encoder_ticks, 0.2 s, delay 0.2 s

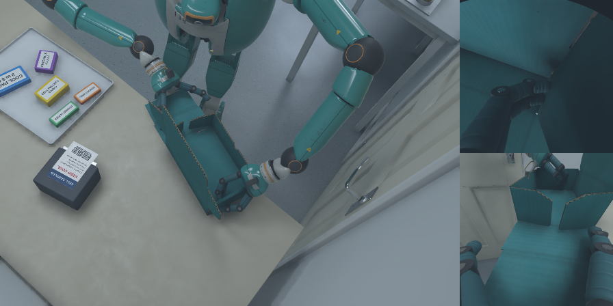R joints 46 43 -72 123 -7 -30 143, 368 74 866, 45 82 -34, 88 -47 5, 126, tips 0 -88 136, 12 82 144, -12 86 138. L joints 105 68 -136 86 48 26 -19, 590 262 890, 51 -62 -60, 58 76 -29, 8, tips 0 35 149, 12 12 131, -12 7 135. Torso joints 473. Base. Camera 992 248 1963, -45 0 -89, -34 93 17
2570,2542,1227,3450,1972,1706,3679,126,0,-88,136,12,82,144,-12,86,138,3237,2816,500,3031,2589,2346,1827,8,0,35,149,12,12,131,-12,7,135,473,0,0,2048

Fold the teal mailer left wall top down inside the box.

2568,2541,1227,3442,1979,1714,3686,126,0,-88,137,12,82,144,-12,86,139,3182,2836,565,3024,2581,2350,1807,0,0,25,147,12,22,122,-12,12,132,474,0,0,2048
